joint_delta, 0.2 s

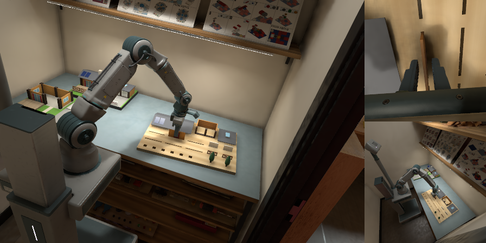R joints 23 40 -14 102 14 40 -139, 495 -285 53, 0 0 -100, -100 -9 0, 21. Torso joints 546. Base. Camera -572 -520 854, 82 17 -55, 29 -94 15

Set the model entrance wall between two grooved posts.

R502501501499498500496479 B500500500
